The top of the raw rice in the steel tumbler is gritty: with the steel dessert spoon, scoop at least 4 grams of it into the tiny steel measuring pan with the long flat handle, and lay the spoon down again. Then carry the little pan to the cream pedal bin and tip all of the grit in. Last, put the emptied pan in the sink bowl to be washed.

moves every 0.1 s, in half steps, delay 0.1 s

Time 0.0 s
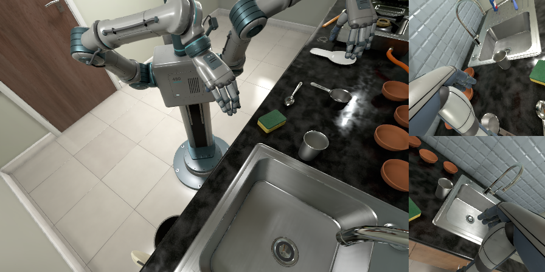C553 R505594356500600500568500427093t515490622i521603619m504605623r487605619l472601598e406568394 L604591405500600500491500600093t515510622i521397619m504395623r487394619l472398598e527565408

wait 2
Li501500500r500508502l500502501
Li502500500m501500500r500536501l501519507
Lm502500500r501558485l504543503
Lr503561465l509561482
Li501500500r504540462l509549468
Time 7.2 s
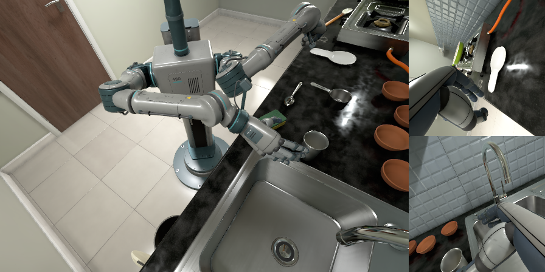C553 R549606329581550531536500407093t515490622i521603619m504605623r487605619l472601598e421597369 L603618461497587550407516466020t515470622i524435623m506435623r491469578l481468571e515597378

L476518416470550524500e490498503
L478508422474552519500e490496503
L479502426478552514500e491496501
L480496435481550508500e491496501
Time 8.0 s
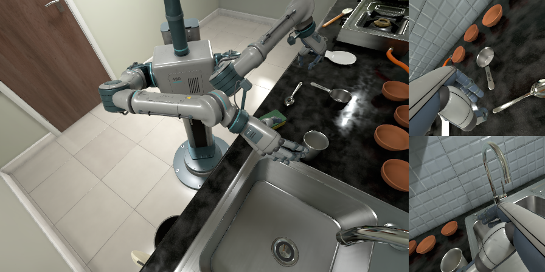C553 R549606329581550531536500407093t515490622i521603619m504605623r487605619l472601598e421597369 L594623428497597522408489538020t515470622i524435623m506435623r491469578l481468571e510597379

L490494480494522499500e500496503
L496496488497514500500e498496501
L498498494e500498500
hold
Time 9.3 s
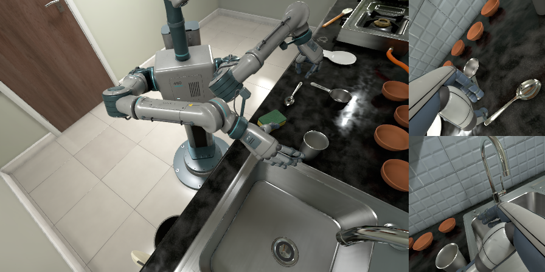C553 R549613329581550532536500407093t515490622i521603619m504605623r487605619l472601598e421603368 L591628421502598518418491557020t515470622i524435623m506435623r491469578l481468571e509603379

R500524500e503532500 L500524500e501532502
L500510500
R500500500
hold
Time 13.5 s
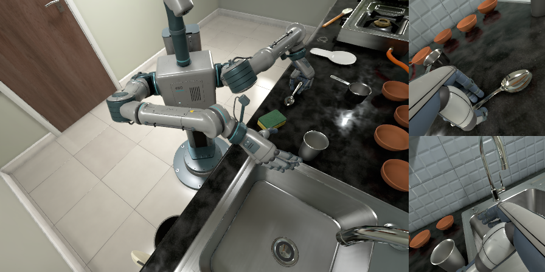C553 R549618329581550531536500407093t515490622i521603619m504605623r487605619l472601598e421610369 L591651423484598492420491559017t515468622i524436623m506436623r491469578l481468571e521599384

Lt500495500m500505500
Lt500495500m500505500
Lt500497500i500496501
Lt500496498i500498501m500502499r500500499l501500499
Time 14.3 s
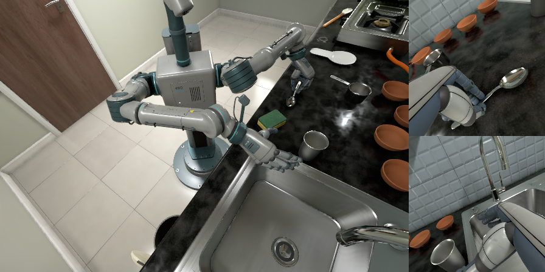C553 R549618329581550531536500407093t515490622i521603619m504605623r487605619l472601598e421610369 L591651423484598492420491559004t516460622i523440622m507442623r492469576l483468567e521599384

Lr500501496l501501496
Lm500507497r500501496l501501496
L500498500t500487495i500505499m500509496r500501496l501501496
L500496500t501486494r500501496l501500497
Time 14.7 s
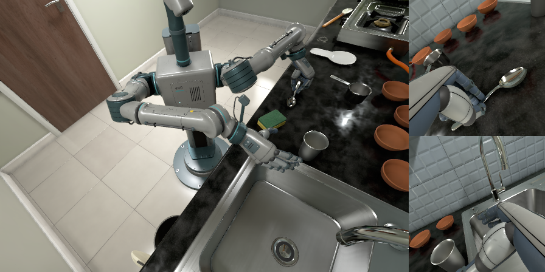C553 R549618329581550531536500407093t515490622i521603619m504605623r487605619l472601598e421610369 L591651423484598492420491559004t516460622i523440622m506443623r492471572l484470563e521599384

L500490500m499510496r500501496
L500484500t500492497i499502499m499507497r500501496l500499499
L503478498m499503499r500500497l500499500
L508470494m500504499r500499498l500499502
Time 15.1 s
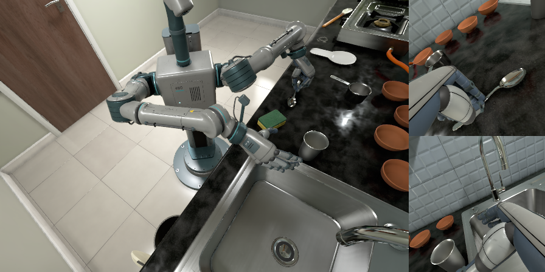C553 R549618329581550531536500407093t515490622i521603619m504605623r487605619l472601598e421610369 L591649423484598492420492559000t516455620i523444622m506446622r492472568l484470559e520598385

L510464493t500494498i500502500
L509462491t501494497m500504498r500499498l500500501e496492505
L507468493t501493497i500503500m499505498
L505484496t499502502i501502500m500502501r499498510l499499511
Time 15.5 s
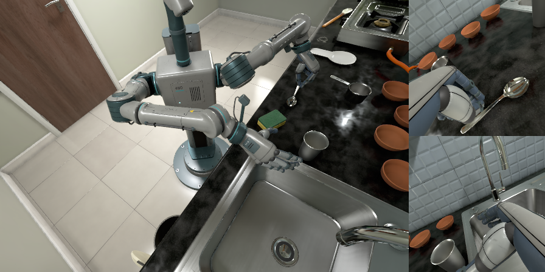C553 R549618329581550531536500407093t515490622i521603619m504605623r487605619l472601598e421610369 L593643422484598492420491559000t516454620i523443622m506447622r492471568l483469560e519595387

Li501504499
hold
L500500500t500499500i500501500m500502499
Lt500495498i499502499m500503498r500500497l501500499
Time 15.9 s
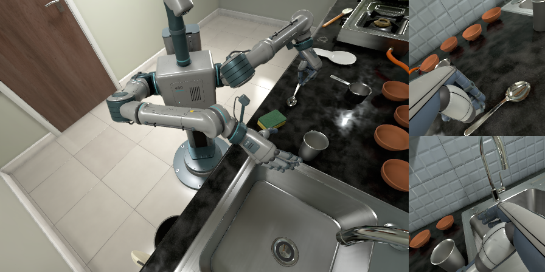C553 R549618329581550531536500407093t515490622i521603619m504605623r487605619l472601598e421610369 L593640421484598492420491559000t516456622i524445621m506448624r491469577l482469568e519595387

Lr500501496l501500497
Lr500501496
Lr500501496l501500497
Lr500501496l501500498
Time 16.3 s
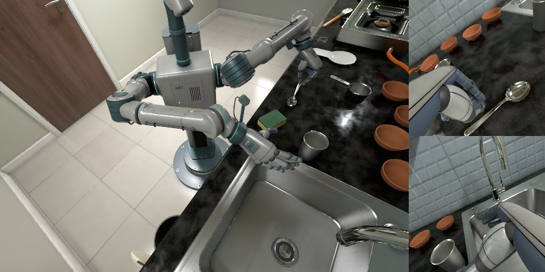C553 R549618329581550531536500407093t515490622i521603619m504605623r487605619l472601598e421610369 L593640421484598492420491559000t516456622i524446621m507448623r491470574l482469566e519595387

Ll501500498
L497506500502498499500t499499499i500500501m500500499r500500499l501500500
L494514499505494496500t499507500i500495501m500493500r500499502l500499502
L493520500506492495500t499513501i500491502m500488501r500499503l500500502
L492524499508490494500t499513501i500491502m500488501r500499503l500500502
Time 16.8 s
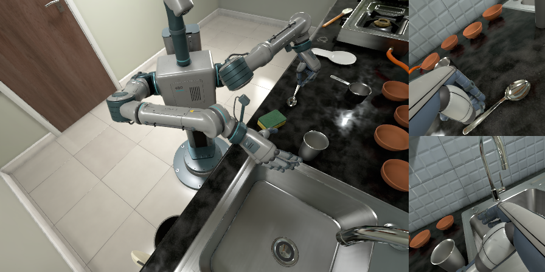C553 R549618329581550531536500407093t515490622i521603619m504605623r487605619l472601598e421610369 L593642421486599494418491556000t515458621i524443622m507445623r492470574l482468565e518597386

L492528499506490495500m500493500r500499503l500499502
L492530499505492494500t500504500i500497500l500499502
L494526499r500500502l500499504e493528483
L497520500502498499500
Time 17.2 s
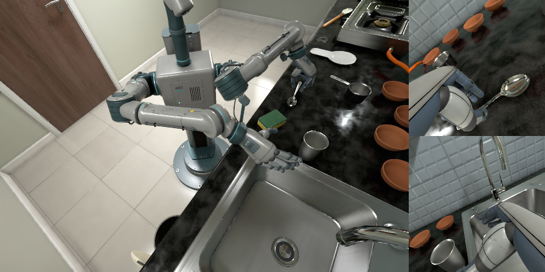C553 R549618329581550531536500407093t515490622i521603619m504605623r487605619l472601598e421610369 L591647421490599497414492551019t515469622i524436623m507435623r492469577l482468567e514603381

L500514500l500500502
Ll500500501
hold
hold
hold
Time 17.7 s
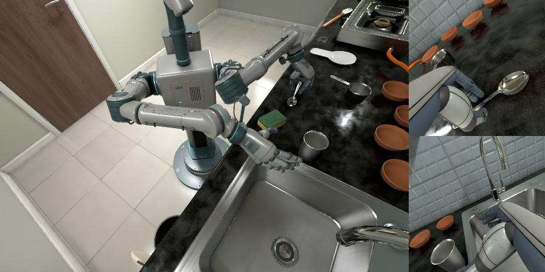C553 R549618329581550531536500407093t515490622i521603619m504605623r487605619l472601598e421610369 L591650421490600498414493550019t515470622i524435623m507435623r492469579l482468570e514606380

L501502502
L501506502500500503500
L500508500
L500506500500500500500
L500506500
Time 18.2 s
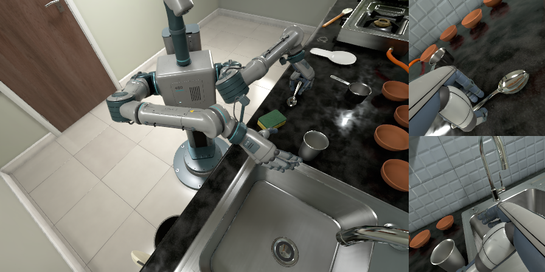C553 R549618329581550531536500407093t515490622i521603619m504605623r487605619l472601598e421610369 L591651421489599498414492550019t515470622i524435623m507435623r492469579l482468570e514606380

L500506500
L500506500
L500500500
Lm499499500
hold
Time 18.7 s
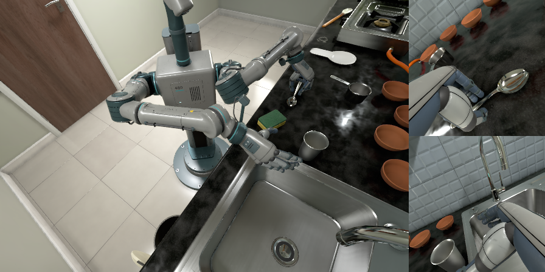C553 R549618329581550531536500407093t515490622i521603619m504605623r487605619l472601598e421610369 L591652421490599498414492550019t515470622i524435623m507435623r492469579l482468570e514606380

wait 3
Lt500497500i500503500m501502501
Lt500494500i500507499m501504500
Lm500505500
Lt500495500i500505499m500506500
Lt500495500i500505499m500505500
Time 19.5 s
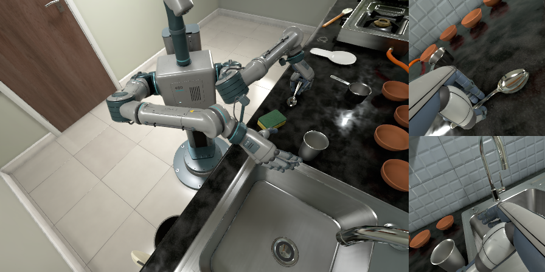C553 R549618329581550531536500407093t515490622i521603619m504605623r487605619l472601598e421610369 L591652421489599498414492550011t515465622i524441622m507438623r492469579l482468570e514606380

Li500505499m500505500
Lt500500499i500501500
Lt501494498i499501500m500502499r500500498
Lt501489495i499503499m500503498r500501496l501501497
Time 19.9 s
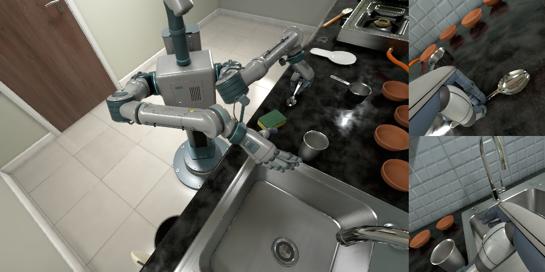C553 R549618329581550531536500407093t515490622i521603619m504605623r487605619l472601598e421610369 L591652421490599498414492550005t515464623i524444621m506443623r492469579l482468570e514606380

Ll502501496
Li499505499m499505498r500501496
Lt501491497r500501496l502501496
Li499506498r500501496l501501496
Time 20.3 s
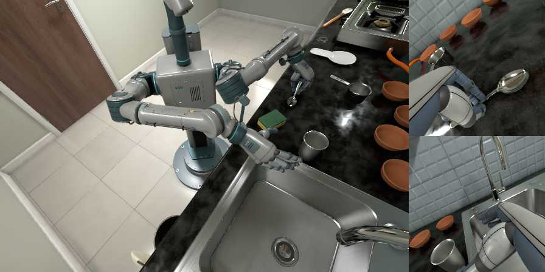C553 R549618329581550531536500407093t515490622i521603619m504605623r487605619l472601598e421610369 L591652421489599498414492550004t515462621i524443622m507442623r492470575l483469566e514606380

Lr500501496l501501496
Lt502486495i498507498m500508497r500501496l501500496
L500496500t502485494i498507498m500508496r500501496
L500492500r500501496l500500498
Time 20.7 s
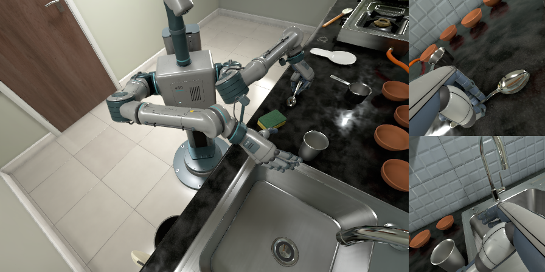C553 R549618329581550531536500407093t515490622i521603619m504605623r487605619l472601598e421610369 L591652421489599498414492550004t515462622i524444621m506443623r492471571l484470562e514606380

L500488500r500501496l500500498
L502482499t502485494r500501496
L502478499r500500496l500499499
L503474498
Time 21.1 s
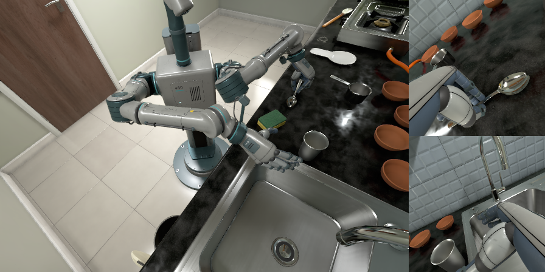C553 R549618329581550531536500407093t515490622i521603619m504605623r487605619l472601598e421610369 L591649421489599498414492550003t515462622i523444621m507444623r492472567l484470558e514605381

L503474498
L500480497
L500486497m499507497r500499497l501500500
L502492499
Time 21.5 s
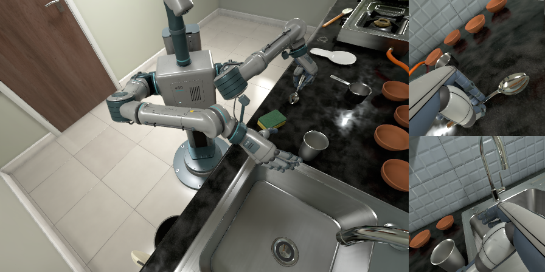C553 R549618329581550531536500407093t515490622i521603619m504605623r487605619l472601598e421610369 L592644420490599498414492550003t515462622i523444621m507444623r492472565l483469557e513603382

hold
hold
L500498500
L500496500t503478490i498511496m499511495r499500499l500500501e503504498
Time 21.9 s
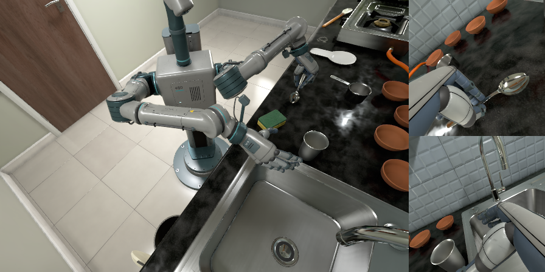C553 R549618329581550531536500407093t515490622i521603619m504605623r487605619l472601598e421610369 L592643420489599498414492550003t515462622i523444621m506444623r493471564l483469557e513602382

L500494500t503474488i498512496m499513494
L500494500t503474487i497513495
L500492500
L500492500t504479489i497513494l501500500
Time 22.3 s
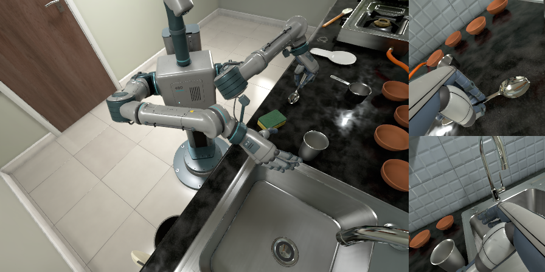C553 R549618329581550531536500407093t515490622i521603619m504605623r487605619l472601598e421610369 L592642420489599498414492550000t514457620i524446621m506448621r492471564l483469557e513602382

Lt503484492i499508497m500508496r500500498
Lt503488494i499506498m500506497
Lt502487494
Lt502486494
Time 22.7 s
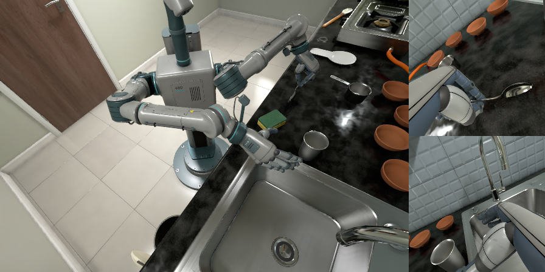C553 R549618329581550531536500407093t515490622i521603619m504605623r487605619l472601598e421610369 L592641420489599498414492550000t515455620i524448620m507448621r492471564l483469556e513602382

Lt501487495m499506498
L498504501497500502500t501489495i499504498m499505498
L500508503496500505500t501491496i499503499m499504498
L501514504494500509500t501492497m500504498
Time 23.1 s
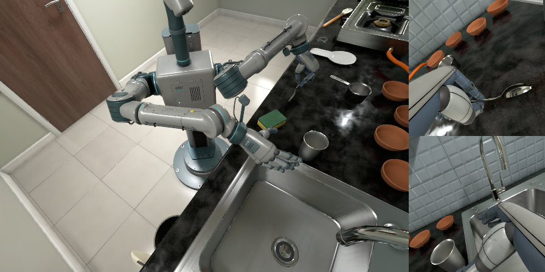C553 R549618329581550531536500407093t515490622i521603619m504605623r487605619l472601598e421610369 L592641420489599498414492550000t514456620i523448620m506448622r492471564l483469556e513602383

L501518504494502512500t500493497i500503499m500503498
L499520506491502511500t500494498m500503499
L498518504493500510500t502494498i500502499
L500518503
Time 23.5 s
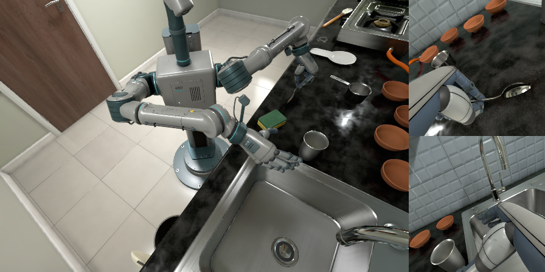C553 R549618329581550531536500407093t515490622i521603619m504605623r487605619l472601598e421610369 L591645421481598492415488552000t514456620i524448620m506448622r492471564l483469556e517598385

L500516500500500503500e512504496
L500516500t501494498e510508493
L501516502
L500512500
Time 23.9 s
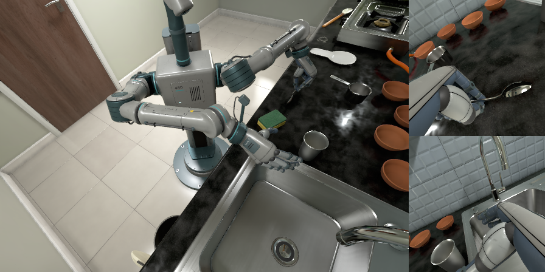C553 R549618329581550531536500407093t515490622i521603619m504605623r487605619l472601598e421609369 L591648421478597491416486552000t515456621i524447621m506448622r492471564l483469556e520598384

L500508500
Ll500500501
hold
Lr500500499
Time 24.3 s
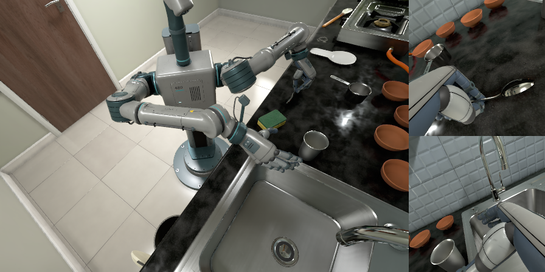C553 R549618329581550531536500407093t515490622i521603619m504605623r487605619l472601598e421610369 L591651421478597491416486552000t515456621i524448620m506448622r492471564l483469556e520599384

hold
Lt501496498m500502499
Lt500499500i500501500m500501500r499500500
Lt500501500i500499500m500499500r499500500l500500499
Lt500503500i500497501m500497500r500500499l500500499
Lt500504500i500495502m500495500r501500500l501500500
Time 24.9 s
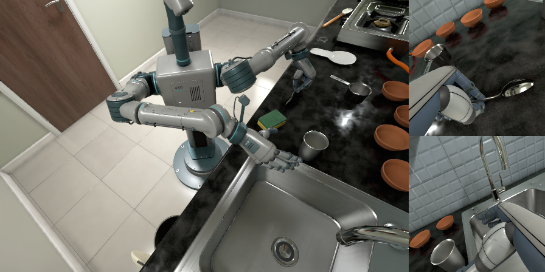C553 R549618329581550531536500407093t515490622i521603619m504605623r487605619l472601598e421610369 L591651421478597491415486552000t515457621i524448620m506447623r492471564l483469556e520599384

Lm500496500l500500501
hold
Lr499500500
hold
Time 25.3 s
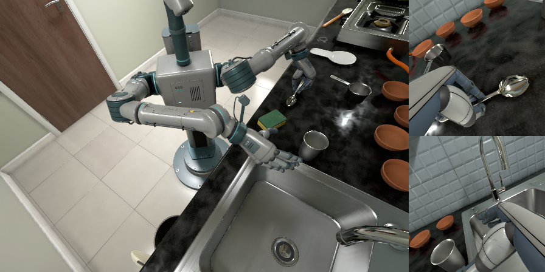C553 R549618329581550531536500407093t515490622i521603619m504605623r487605619l472601598e421610369 L591651421478597491415486552003t515461621i524443622m506443622r493471564l482469556e520599384

hold
L500500500500500497500t500507500i500493501m500493500r500499505l500499504
L499502498504500495500t500508500r500499506l500500508
L499502498504500495500l500499510
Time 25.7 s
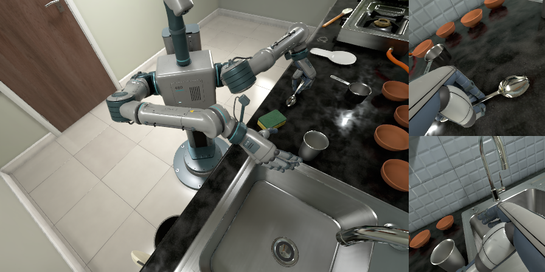C553 R549618329581550531536500407093t515490622i521603619m504605623r487605619l472601598e421610369 L591651421479597491415486552004t515461621i524442622m506442622r492471564l482469557e520599384

L500502500504500495500t500504500r499498508l500499505
Lt500502501i500499500r499499507l501499502
L500500500r499499506l501499502
Lr500499503l500499505
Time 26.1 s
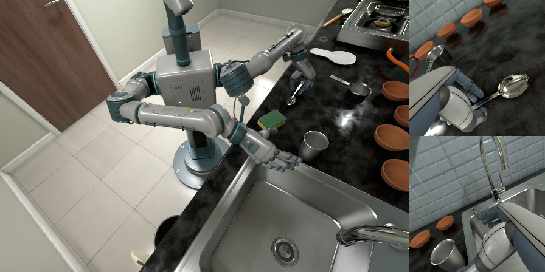C553 R549618329581550531536500407093t515490622i521603619m504605623r487605619l472601598e421610369 L591651421482598494415488551019t515469621i524435623m506436622r491470575l482468565e518601383

hold
hold
L502500503500506497500
L505500506502510496500
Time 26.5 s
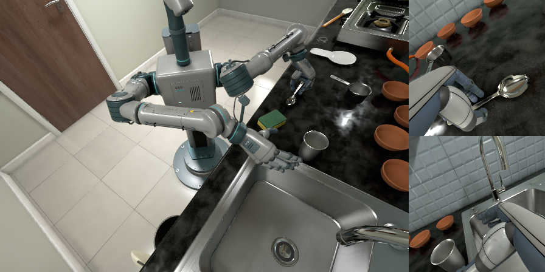C553 R549618329581550531536500407093t515490622i521603619m504605623r487605619l472601598e421610369 L591651421482598494415488551019t515470622i524435623m506436622r491469578l482468570e518601383

L506500508502510496500
L505502506500508497500
L502502503500506497500
L501502502
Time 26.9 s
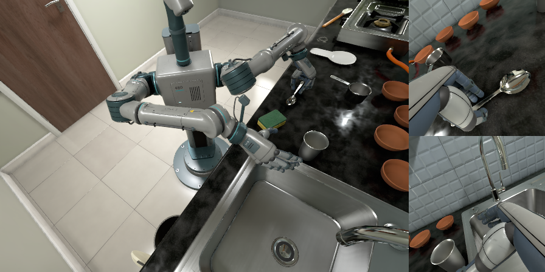C553 R549618329581550531536500407093t515490622i521603619m504605623r487605619l472601598e421610369 L592651423485599495418490557019t515470622i524435623m506436622r491468578l482468570e520599384

hold
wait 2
Lt500494500i500507499m500504501
L499500498498498501500
Lt500494500i500506499m500504500
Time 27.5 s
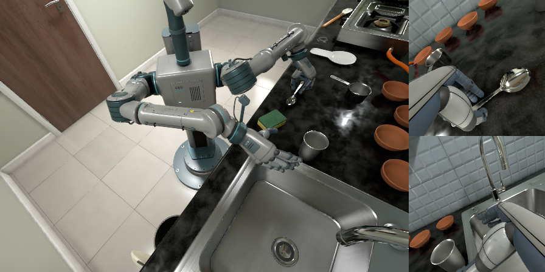C553 R549618329581550531536500407093t515490622i521603619m504605623r487605619l472601598e421610369 L593651423485599496419490558018t515469622i524436623m506436623r491468578l482468570e521599384

L500500500t500495500i500505499m500506500
Lt500495500i500505499m500506500
Lt500497500i500505499m500505500
Lt501495498i499502500m500502499
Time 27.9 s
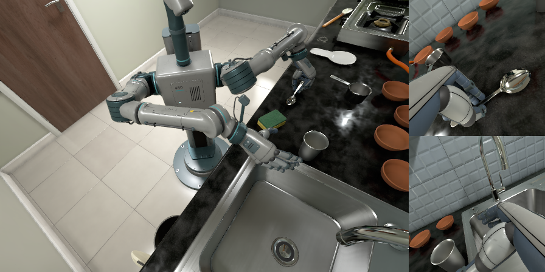C553 R549618329581550531536500407093t515490622i521603619m504605623r487605619l472601598e421610369 L593651423485599495419490557005t515463623i524444622m507442624r491468578l482468570e520599384

Lt502488495i498504499m499504497r500501497l501501499
Lt503480491i498507498m499508495r500501496l501501496
L500500500t503478490i498509497m499510495r500501496l502501496
Lr500501496l502500496
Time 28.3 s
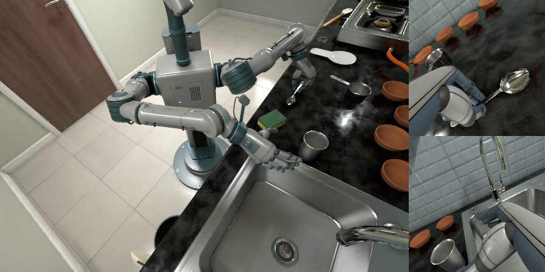C553 R549618329581550531536500407093t515490622i521603619m504605623r487605619l472601598e421610369 L593651423485599495419490557003t515462622i523445621m506443623r492469576l482468568e520599384

Li498510496m499510495r500501496l502500496
L500500500r500501496l501501496
Lr500501496l501501496
Lt503479490i498508497m500508497r500501496l500501496
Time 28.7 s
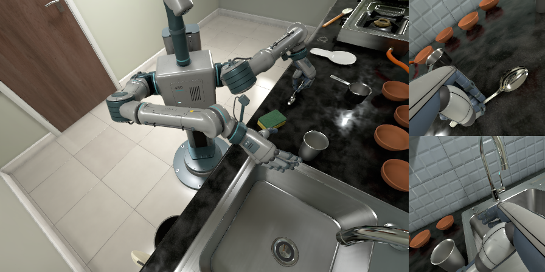C553 R549618329581550531536500407093t515490622i521603619m504605623r487605619l472601598e421610369 L592651423485599495419490557000t515460622i524447621m506446621r492470572l484469563e520599384

hold
Li498506498m500506498r500501496l500500498
Lr500500496l500499498
L502500499
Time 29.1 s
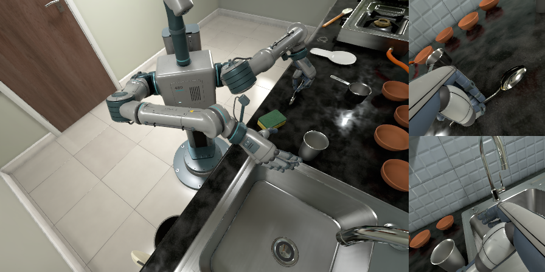C553 R549618329581550531536500407093t515490622i521603619m504605623r487605619l472601598e421610369 L592651423485599495419490557000t515460622i523447620m506447622r492471568l483470559e520599384

L502498499i499507497r500500496
L500496500e503504498
L500494500
L500490500
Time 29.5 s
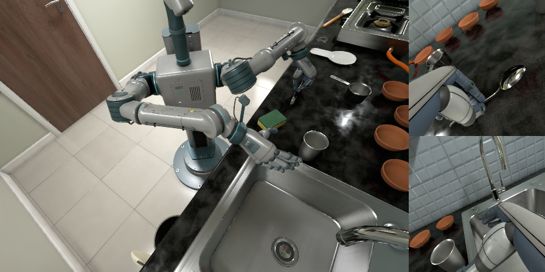C553 R549618329581550531536500407093t515490622i521603619m504605623r487605619l472601598e421609369 L593651423485599495419490557000t515460622i523447620m506446622r492471565l483469557e521599384

L500486500
L500484500
L500484500
L500482500
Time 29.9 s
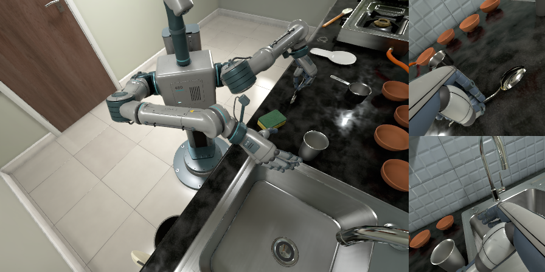C553 R549618329581550531536500407093t515490622i521603619m504605623r487605619l472601598e421609369 L593648423485599495419490557000t515460622i524447620m506446622r492472565l483469557e520599384

L500482500
L498488501
hold
L500500500
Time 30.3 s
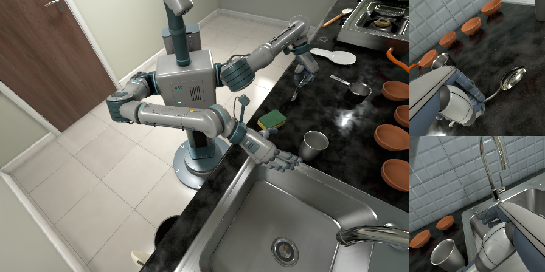C553 R549618329581550531536500407093t515490622i521603619m504605623r487605619l472601598e421609369 L593645423485599495419490557000t515460622i524447620m506446622r492472565l483469557e519597385

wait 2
L500498500
R500502500e499496498 L500492500e503496498
Re498490497 L500486500t502480490i498507498e503490498
Re496486498 L500482500e502482499
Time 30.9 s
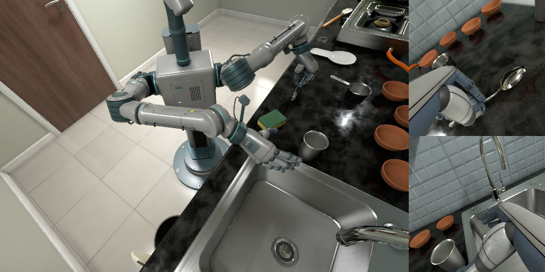C553 R549618329581550532536500407093t515490622i521603619m504605623r487605619l472601598e421609368 L593644423485599495419490557000t515460622i524447620m506446622r492472565l483469557e519597385

Re496484498 L500478500e500478500
Re496480495 L500472500e500472500
Re496478495 L500468500e500468500
Re496474495 L500466500e500464500
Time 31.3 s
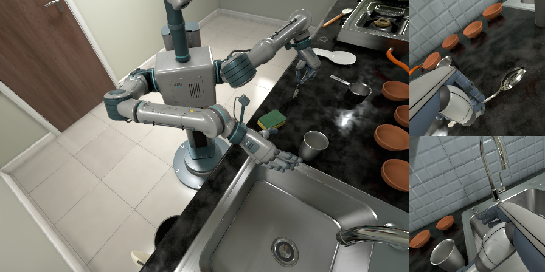C553 R549618329581550531536500407093t515490622i521603619m504605623r487605619l472601598e420606368 L593640423485599495419490557000t514459621i523447621m506446622r492472565l483469557e519592385

Re496472495 L500462500e500462500
R500502500e496472495 L500460500e500460500
Re499470496 L500458500e500458500
Re499468496 L500456500e500456500
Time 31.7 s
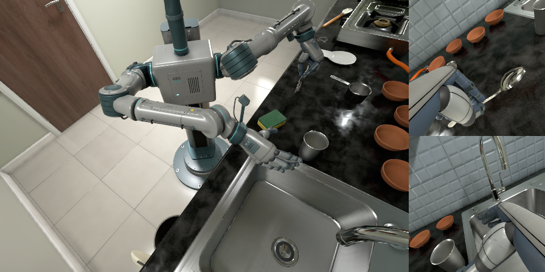C553 R549618329581550532536500407093t515490622i521603619m504605623r487605619l472601598e420600367 L593631423485599495419490557000t514459621i523447621m506446622r492472565l483469557e519584385

Re499468496 L500456500e500456500
Re500468497 L500458500e500458500
Re500468497 L500458500e500458500
R500500500e502470496 L500460500e500458500
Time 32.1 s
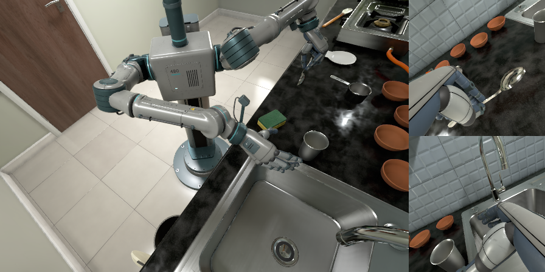C553 R549619329581550532536500407093t515490622i521603619m504605623r487605619l472601598e419593366 L593621423485599495419490557000t514459621i523447621m506446622r492472565l483469557e519574385

Re503468498 L500462500e500460500
Re503470498 L500464500e500462500
R500500500e503476498 L500470500e500468500
Re503478498 L500474500e500472500
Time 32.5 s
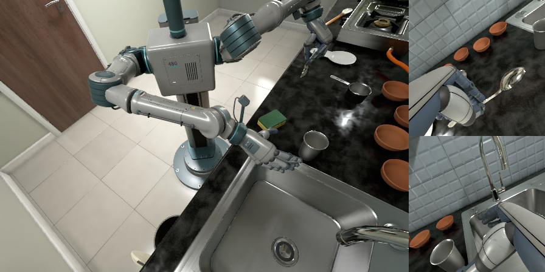C553 R549619329581550532536500407093t515490622i521603619m504605623r487605619l472601598e420586365 L593613423485599495419490557000t514459621i523447621m506446622r492472565l483469557e519566385

Re503484498 L500478500e500478500
R500498500e502488499 L500482500e500482500
Re502490499 L500488500e500488500
L500494500
